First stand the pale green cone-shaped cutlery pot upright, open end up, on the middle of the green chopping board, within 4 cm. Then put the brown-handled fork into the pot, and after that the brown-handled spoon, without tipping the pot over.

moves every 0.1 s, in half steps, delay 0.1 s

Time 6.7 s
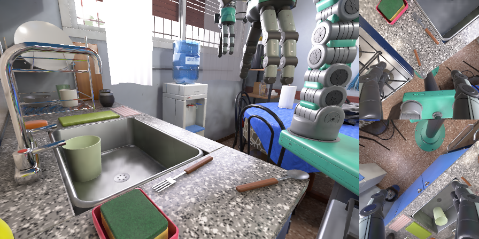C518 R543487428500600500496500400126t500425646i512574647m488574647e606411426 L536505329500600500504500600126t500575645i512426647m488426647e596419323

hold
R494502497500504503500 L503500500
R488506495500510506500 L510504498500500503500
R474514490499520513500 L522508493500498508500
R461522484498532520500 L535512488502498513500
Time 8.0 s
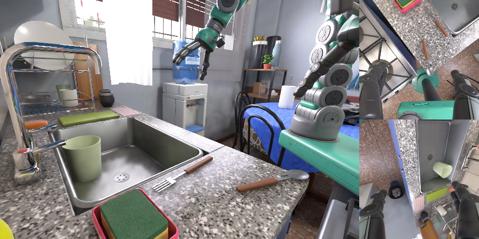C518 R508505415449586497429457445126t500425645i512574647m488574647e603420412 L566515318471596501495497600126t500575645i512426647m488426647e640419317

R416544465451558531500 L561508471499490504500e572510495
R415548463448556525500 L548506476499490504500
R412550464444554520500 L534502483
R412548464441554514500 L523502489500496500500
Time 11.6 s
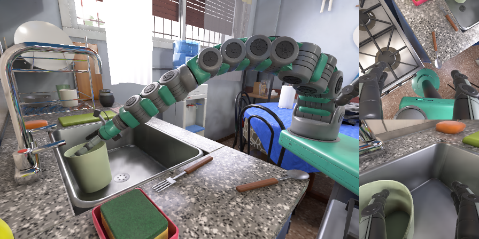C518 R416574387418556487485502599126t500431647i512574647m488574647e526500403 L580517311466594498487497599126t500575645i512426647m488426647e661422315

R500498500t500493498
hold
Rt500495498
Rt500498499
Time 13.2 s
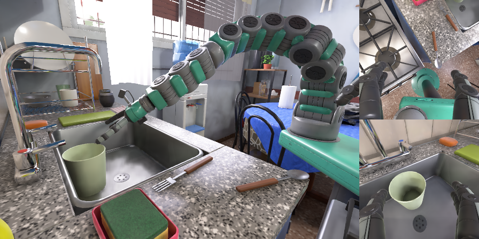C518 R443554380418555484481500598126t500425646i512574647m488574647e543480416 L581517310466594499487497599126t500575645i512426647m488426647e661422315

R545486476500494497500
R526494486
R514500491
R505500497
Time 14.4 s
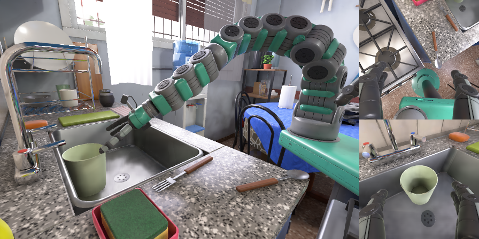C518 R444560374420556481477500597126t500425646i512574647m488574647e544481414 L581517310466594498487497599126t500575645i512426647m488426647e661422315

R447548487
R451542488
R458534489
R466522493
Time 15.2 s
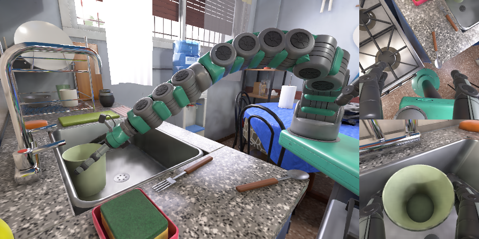C518 R428573370420556481477500597126t500425646i512574647m488574647e535498397 L581517310466594498487497599126t500575645i512426647m488426647e661422315

hold
Rt500505500i500495500m500495500
hold
Rt500505500
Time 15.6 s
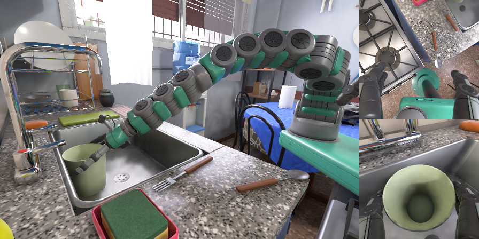C518 R428573370419556481477500597126t500428646i512571647m488571647e535498397 L581517310466594498487497599126t500575645i512426647m488426647e661422315

Rt500504500i500496500m500496500
Rt500503500i500496500m500496500
Rt500503500i500496500m500496500
Rt500503500i500496500m500496500
Ri500496500m500496500
Rt500498500i500501500m500496500
Rm500496500
Rt500503501i500498501m500499500
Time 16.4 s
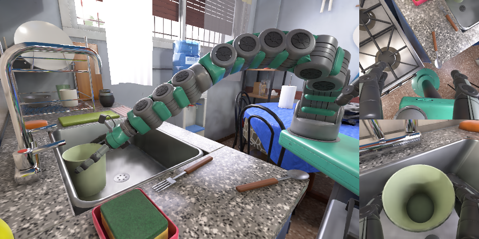C518 R428573370419556481477500597112t500433646i512564647m488562647e535498397 L581517310466594498487497599126t500575645i512426647m488426647e661422315

Rt500509502i500494501m500498501
Rt500513502i500491501m500496501
Rt500510501m500494501
R500500500i500491501m500492501
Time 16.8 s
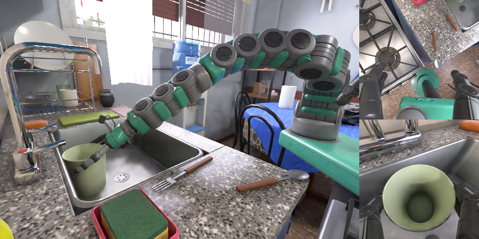C518 R428573370419556481477500597110t500436646i512564647m488562647e535498397 L581517310466594498487497599126t500575645i512426647m488426647e661422315

hold
Rt500508502
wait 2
R501494501
R504486504
R513476509
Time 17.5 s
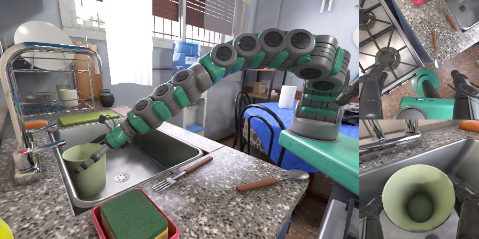C518 R429573370419556481477500597110t500435646i512563647m488561647e535498397 L581517310466594498487497599126t500575645i512426647m488426647e661422315

R519462515
R528446523
R543438527499500499500
R550430537499504499500
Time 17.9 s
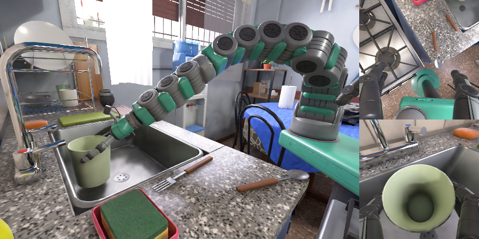C518 R433565372419556481477500597110t500435646i512563647m488561647e537489404 L581517310466594498487497599126t500575645i512426647m488426647e661422315

R556428540
R560426544501504499500
R562426545501504499500
R561424546500504497500
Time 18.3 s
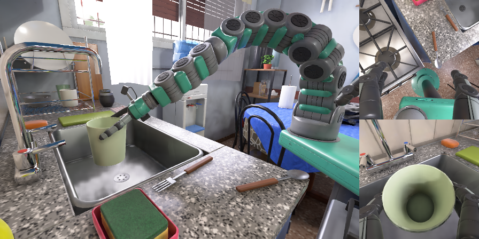C518 R446550381418555484480500598110t500435646i512563647m488561647e546473417 L580517310466594499487497599126t500575645i512426647m488426647e661422315

R561428546500504497500e560426544
R556434542500504497500
R548442533
R534460525501502499500
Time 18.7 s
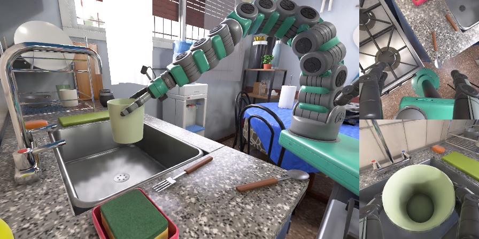C518 R459535390418555486484500599110t500435646i512563647m488561647e559459427 L581517310466594499487497599126t500575645i512426647m488426647e661422315

R521476516
R510486507
R503494503499500499500
hold
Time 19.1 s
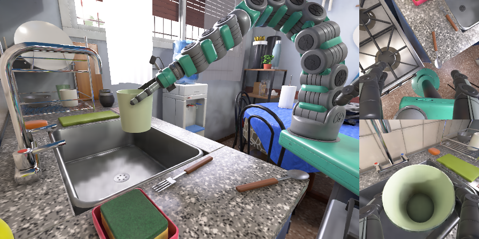C518 R465528393418556487485500599110t500435646i512563647m488561647e565452429 L581517310466594498487497599126t500575645i512426647m488426647e661422315

hold
R490500508500502500500
R478500515
R460498526500504500500
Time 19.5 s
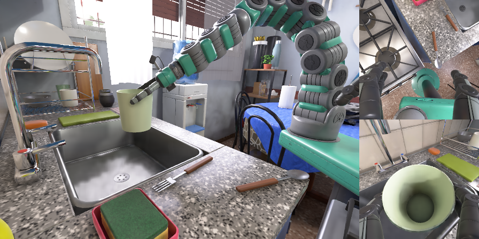C518 R464528394418556488485500599110t500435646i512563647m488561647e565452429 L581517310466594498487497599126t500575645i512426647m488426647e661422315

R445498540500508500500
R429498552500510500500
R424496555501510501500
R443496543
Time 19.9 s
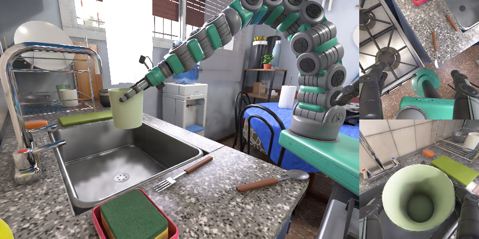C518 R452528402418557492490500600110t500435646i512563647m488561647e558451424 L581517310466594498487497599126t500575645i512426647m488426647e661422315

R462496530500504503500
R470498521499504501500
R471494520499504501500
R470492521500504503500
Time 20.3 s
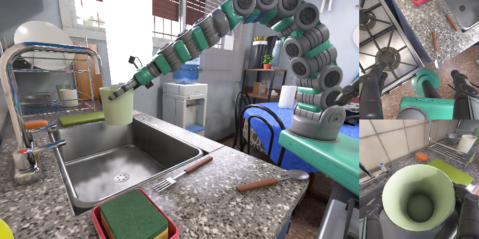C518 R442528410418556495494500600110t500435646i512563647m488561647e551453420 L581517311466594498487497599126t500575645i512426647m488426647e661422315

R471494520501504501500
R468496520500504500500
R466502523500504500500
R463504523500502500500 L500500500
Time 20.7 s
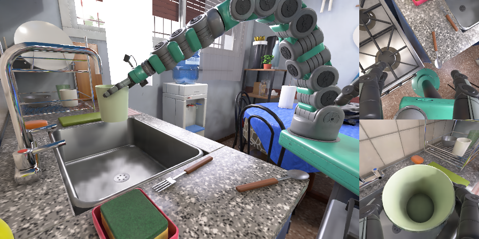C518 R436527414417556497497500600110t500435646i512563647m488561647e548455413 L581517311466594498487497599126t500575645i512426647m488426647e661422315

R462498525499502501500
R462498525499502501500
R446494533499504501500
R432498546499506501500
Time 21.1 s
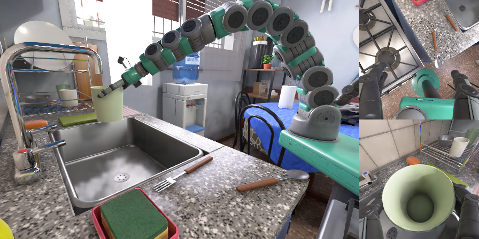C518 R429528419417557499499500600110t500435646i512563647m488561647e543462413 L580517311466594498487497599126t500575645i512426647m488426647e661422315

R422500551499506501500
R416496554500504503500
R415500555499504504500
R418502555499506504500
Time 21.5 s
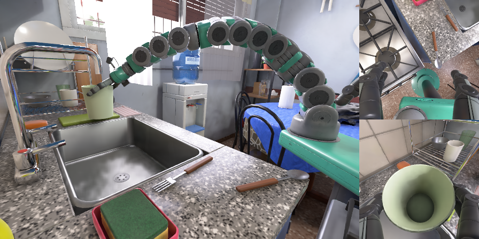C518 R414529430418557503504499600110t500435646i512563647m488561647e532471426 L581517310466594498487497599126t500575645i512426647m488426647e661422315

R428506551499506504500e440558540
R443512540499504504500
R462518528
R478516515502502504500
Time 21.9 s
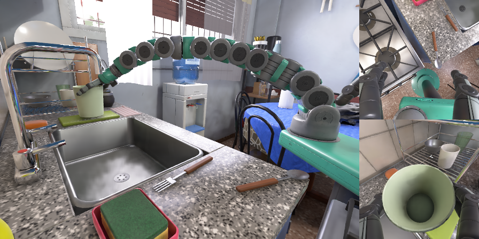C518 R398531442418557506508501600110t500435646i512563646m488561647e518487437 L581516311466594498488497599126t500575645i512426647m488426647e661422315

R490510505
R497510503
hold
hold
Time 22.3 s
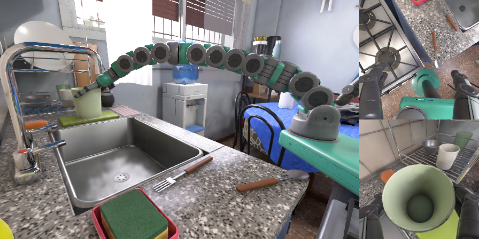C518 R396533443417556507508500600110t500435646i512563647m488561647e517489437 L581517310466594498487497599126t500575645i512426647m488426647e661422315

Rt500508502i500491502m500494501
Rt500505502i500494502m500497501
Rt500502502i500499502m500503501
Rt500495501i500506501m500508501
Rt500492500i500510500m500511500
Rm500509499
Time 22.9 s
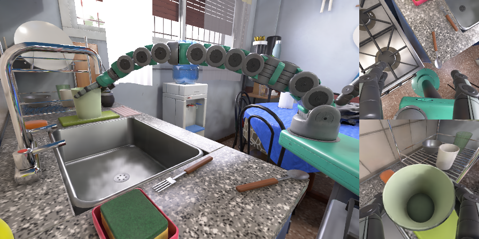C518 R396534443417556507508500600118t500431647i512568647m488567648e517489436 L581517311466594498487497599126t500575645i512426647m488426647e661422315

Rt500495499
hold
hold
R507494498
R517488499
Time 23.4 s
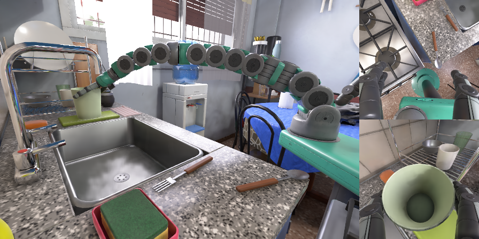C518 R396533443417556507508500600126t500425646i512574647m488573647e517489437 L580517311466594498487497599126t500575645i512426647m488426647e661422315

R528476499
R544472496t500501500
R558462493504496496500t500504502i500497501m500497501
R569460489510492492500t500502500i500498500m500498500
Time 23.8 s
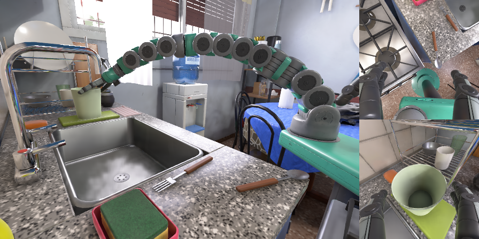C518 R406527442417555507507499600126t500426646i512574647m488573647e525475433 L580517311466594498487497599126t500575645i512426647m488426647e661422315

R577466480518486486500t500504500i500495500m500495500
R579472472526476480500t500505499i500494499m500494499
R582482463536466475500t500510499i500490499m500490499
R583492456541456472500t500510499i500490499m500489499
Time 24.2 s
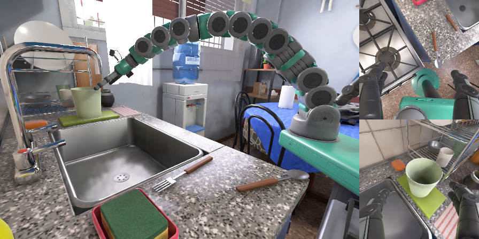C518 R420521437421562505493484598119t500431646i512567647m488567647e535463428 L580517311466594498487497599126t500575645i512426647m488426647e661422315

R582498450545448468500t500509500i500489500m500488500
R582498450545444468500t500507500i500489500m500488500
R582502450544442467500t500506500i500488500m500487500
R584504449542440468500t500506500i500489500m500488498
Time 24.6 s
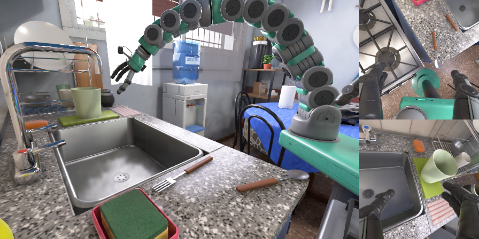C518 R439520426435576500453460578094t500442646i512554647m488552646e544451422 L581516311466594498487497599126t500575645i512426647m488426647e661422315

R582500450538436470500t500507500i500488495m500488492
R581500449535434470500t500508500i500488490m500487487
R581502452534432468500t500509499i500487485m500488486
R579504448532430470500t500509496i500489488m500489491
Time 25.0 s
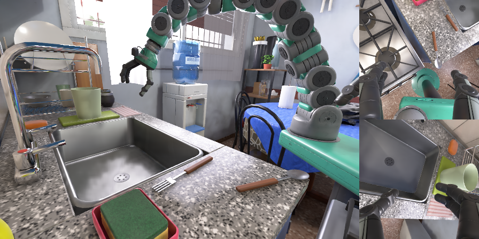C518 R457521415453588497417457534069t500450646i512538640m488535637e551444416 L581517311466594498487497599126t500575645i512426647m488426647e661422315

R575506446528430474500t500509492i500490493m500490496
R571512442524428479500t500509489i500490498m500490499
R567516437522426482500t500512487i500494499m500495499e518496459
R562520434521424486500t500511491i500495500m500495500
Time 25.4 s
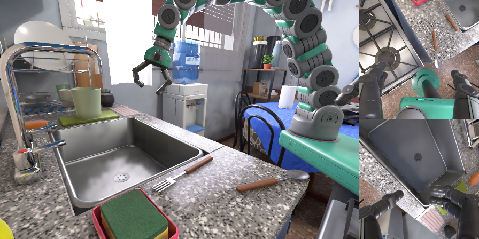C518 R474523403470595496407470478045t500463637i512525631m488524631e555440409 L580517311466594498487497599126t500575645i512426647m488426647e661422315

R557524433518422489500t500509495i500495500m500497500
R556530429518422489500t500506499i500496500
R556530429516424491500t500505500
R556528429514424494500t500506500
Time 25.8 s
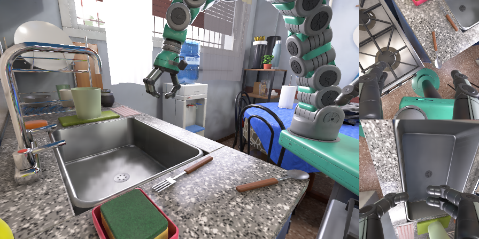C518 R486529388479598495434483427030t500473630i512520631m488520631e560439399 L580517311466594498487497599126t500575645i512426647m488426647e661422315

R554528431514422494500t500503499i500499499m500499499
R554528431512422492500t500501500i500499500m500499500
R554530431511422494500
R554530431511424494500t500502499i500498499m500498499
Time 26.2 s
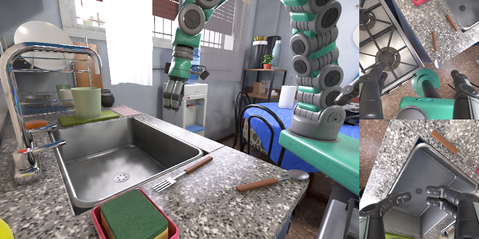C518 R498535373486599495486493401025t500477629i512519630m488519630e564440389 L580517311466594498487497599126t500575645i512426647m488426647e661422315

R553528432511424494500t500501500i500499500m500499500
R550528435508428494500t500502500i500501500m500501500
R547534442507434493500
R541536451508442491500
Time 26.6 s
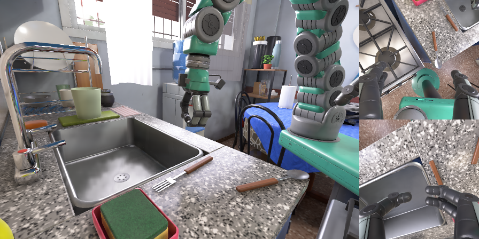C518 R510542358493600497541500409023t500478629i512519630m488519630e567442380 L581517311466594498487497599126t500575645i512426647m488426647e661422315

R532536464505454491500
R524530476504468493500
R516520485501480496500
R511512491500488497500
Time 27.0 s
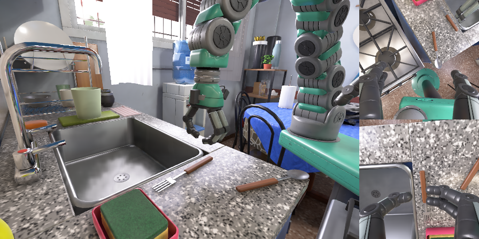C518 R516549350499600500567501426024t500479629i512520630m488520630e566446373 L581516311466594498487497599126t500575645i512426647m488426647e661422315

R505506497
hold
R500500500500500500500
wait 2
R500508500
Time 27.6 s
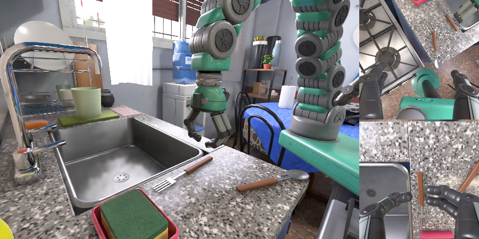C518 R517550350500600500570500428024t500479629i512520630m488520630e566447372 L581517311466594498487497599126t500575645i512426647m488426647e661422315

R500518500
R503534500
R504546498e496526483
R504548498e495528482
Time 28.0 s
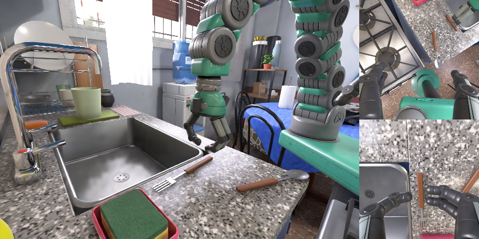C518 R518554350500600500570500428024t500479629i512520630m488520630e565449371 L581517311466594498487497599126t500575645i512426647m488426647e661422315

R503542500500498500500e491524489
R501530499e493516493
R501520499e496510496
R501512499e497506497
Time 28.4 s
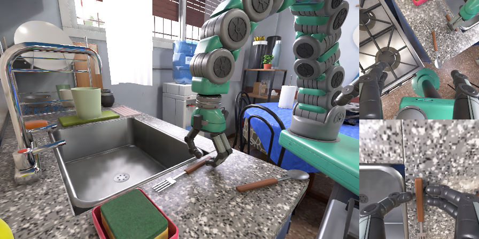C518 R518563349500600500570500429024t500479629i512520630m488520630e564454369 L581517311466594498487497599126t500575645i512426647m488426647e661422315

R500506500e499504499
R500504500e499502499
Re497502500
hold
